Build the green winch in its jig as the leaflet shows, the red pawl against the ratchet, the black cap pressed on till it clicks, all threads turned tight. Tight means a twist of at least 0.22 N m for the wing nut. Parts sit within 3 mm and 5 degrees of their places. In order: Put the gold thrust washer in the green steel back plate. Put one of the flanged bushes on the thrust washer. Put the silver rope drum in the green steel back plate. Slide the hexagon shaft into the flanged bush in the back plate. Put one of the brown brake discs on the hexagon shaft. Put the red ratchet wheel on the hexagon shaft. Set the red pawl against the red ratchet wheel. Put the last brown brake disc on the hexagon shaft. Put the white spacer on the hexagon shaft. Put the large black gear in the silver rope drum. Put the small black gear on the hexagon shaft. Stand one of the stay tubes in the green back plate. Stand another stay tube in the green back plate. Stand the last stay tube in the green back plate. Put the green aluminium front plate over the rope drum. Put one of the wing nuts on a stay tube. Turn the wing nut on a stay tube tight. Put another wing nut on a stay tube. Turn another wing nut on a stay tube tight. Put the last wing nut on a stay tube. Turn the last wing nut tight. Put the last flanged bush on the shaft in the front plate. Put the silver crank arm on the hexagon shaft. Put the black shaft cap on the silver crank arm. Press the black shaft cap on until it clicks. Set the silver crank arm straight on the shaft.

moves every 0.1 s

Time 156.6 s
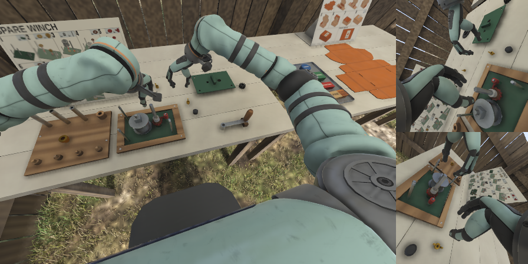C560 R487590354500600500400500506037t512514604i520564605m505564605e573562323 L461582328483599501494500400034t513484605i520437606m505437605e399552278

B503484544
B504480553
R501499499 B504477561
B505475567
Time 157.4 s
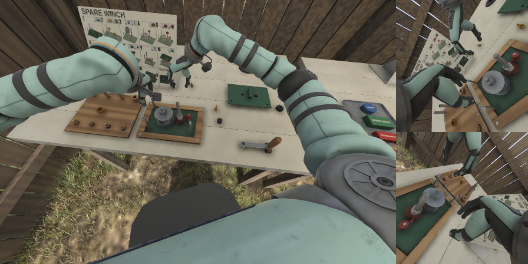C560 R486590354500600500400500506037t512514604i520564605m505564605e573562323 L461582328483599501494500400034t513484605i520437606m505437605e398552278

B506473575
B505475570
B504477564
B504479557
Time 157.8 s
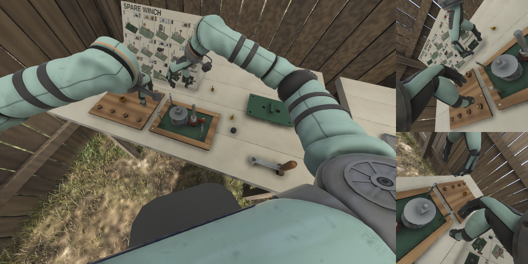C560 R486590354500600500400500506037t512514604i520564605m505564605e573562322 L461582328483599501494500400034t513484605i520437606m505437605e398552277

B503482549
B502486539
B502490528
B501494516
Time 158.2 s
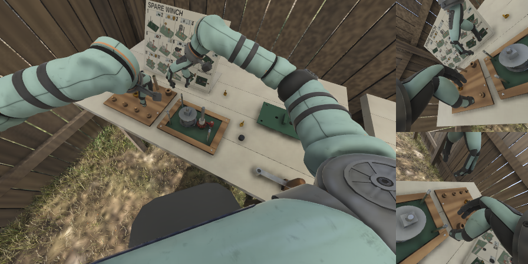C560 R486590354500600500400500506037t512514604i520564605m505564605e572562322 L461582328483599501494500400034t513484605i520437606m505437605e398552277

hold
hold
hold
hold
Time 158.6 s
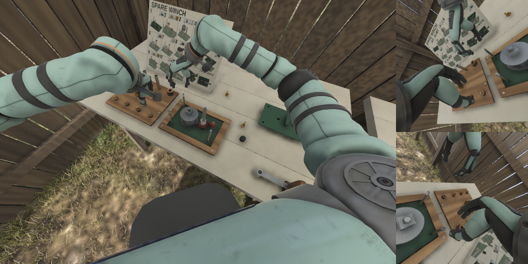C560 R487590354500600500400500506037t512514604i520564605m505564605e573562323 L461582328483599501494500400034t513484605i520437606m505437605e399551278

hold
hold
hold
hold
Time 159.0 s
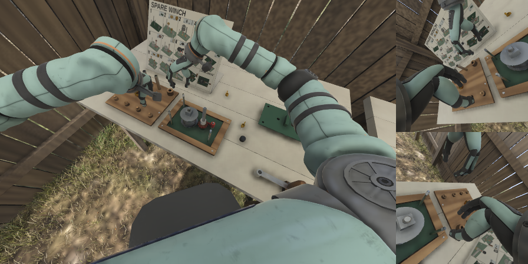C560 R486590354500600500400500506037t512514604i520564605m505564605e573562322 L461582328483599501494500400034t513484605i520437606m505437605e398552277

R502498499500501500500t500498500i500503500m500503500
R506498500500503500500t500492500i500509500m500508500
R514499502500506500500t500490500i500511500m500510500
R523499503500510500500
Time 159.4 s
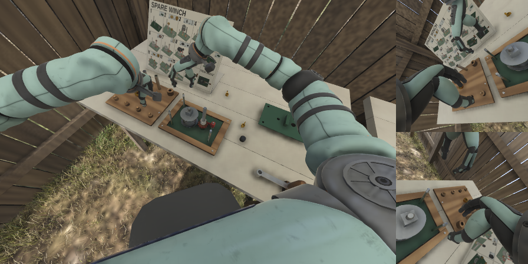C560 R491590355500600500401500513053t512507604i520573605m505572605e576562322 L461582328483599501494500400034t513484605i520437606m505437605e399552277

R533498506500514500500
R539498507500517500500
R541498507500518500500
R541499508500519500500
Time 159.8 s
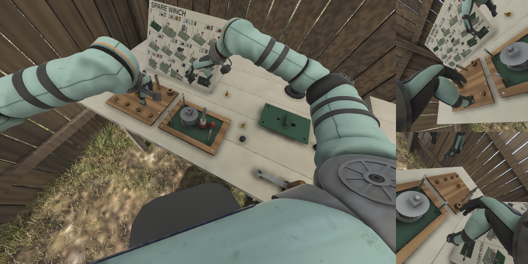C560 R508590359500600500408500538058t512504604i520575605m505574605e590560317 L461582328483599501494500400034t513484605i520437606m505437605e398552277

R541499508500519500500
R541498508500518499500
R540498508500518499500
R540498508500519500500
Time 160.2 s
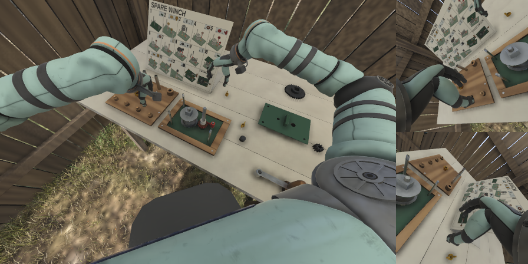C560 R526590363500600500422500563058t512504604i520575605m505574605e604556309 L461582328483599501494500400034t513484605i520437606m505437605e398552277

R541498508500519500500
R541499507500518499500
R541499507500518499500
R540498508500519500500
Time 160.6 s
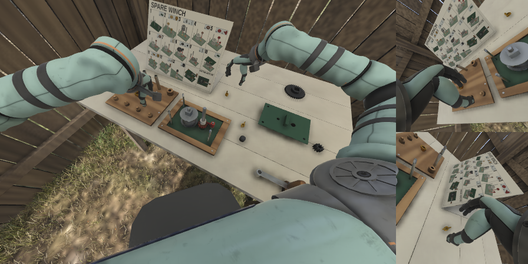C560 R544590367500600500443500582058t512504604i520575605m505574605e613551301 L461582328483599501494500400034t513484605i520437606m505437605e398552278

R540498508500519500500
R540498508500519499500
R540498508500519499500
R540498507500518499500
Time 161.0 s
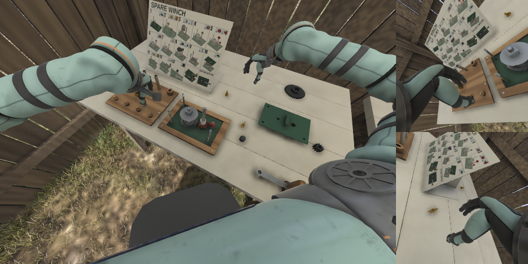C560 R562590371500600500469500595058t512504604i520575605m505574605e619545294 L461582328483599501494500400034t513484605i520437606m505437605e398552278

R540498507501518500500
R541499508501519499500
R540498508500519499500
R540498508500518500500
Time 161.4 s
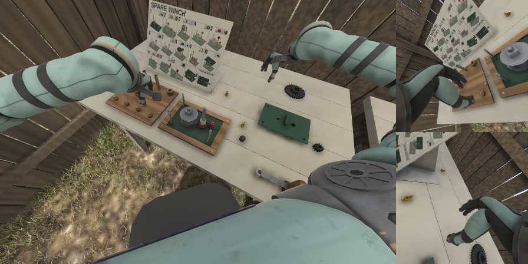C560 R581590375499600500497500600058t512504604i520575605m505574605e621541289 L461582328483599501494500400034t513484605i520437606m505437605e398552278

R540498507500518500500
R541498507500519499500
R541498508500519499500
R540498508500519499500
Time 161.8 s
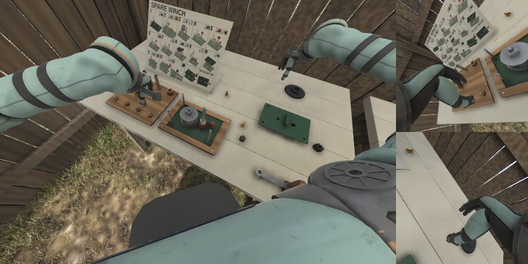C560 R599590379499600500526501597058t512504604i520575605m505574605e622539288 L461582328483599501494500400034t513484605i520437606m505437605e398552278

R540498507500519499500
R540499507501518499500
R540501508501518499500
R540504508500519500500
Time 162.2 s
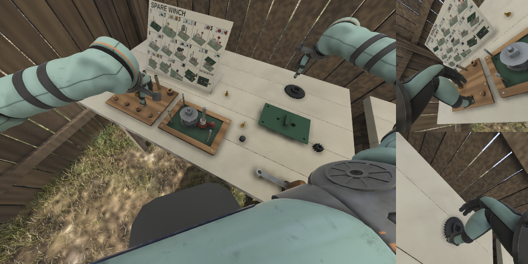C560 R617591383499600500552500586058t512504604i520575605m505574605e622541289 L461582328483599501494500400034t513484605i520437606m505437605e398552278

R539515508500519500500
R537526507500518499500
R533535506501515499500
R527538505501512499500
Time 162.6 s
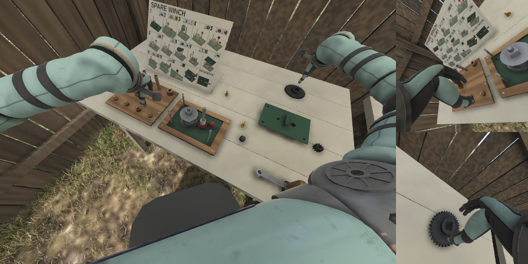C560 R633604387499600500572501570058t512504604i520575605m505574605e618549294 L461582328483599501494500400034t513484605i520437606m505437605e398552277

R517534503500508499500
R508526501500504499500
R502516499501502499500
R500508499
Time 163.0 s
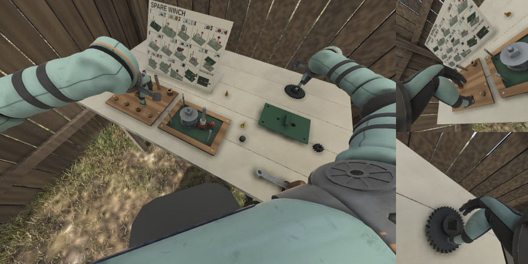C560 R637614387500600500576500565058t512504604i520575605m505574605e615556298 L461582328483599501494500400034t513484605i520437606m505437605e398552277

R499502499
hold
hold
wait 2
R498497498
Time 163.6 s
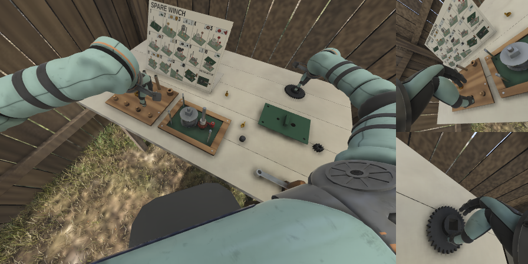C560 R637615388500600500576500565058t512504604i520575605m505574605e615557298 L461582328483599501494500400034t513484605i520437606m505437605e398552277

hold
hold
hold
R499504499
R499509499500499500500
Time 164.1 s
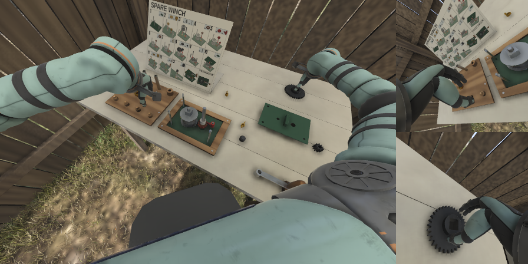C560 R637616388500600500576500565058t512504604i520575605m505574605e614557298 L461582328483599501494500400034t513484605i520437606m505437605e398552277

R500509498
R500507498
R499503498
R499500498
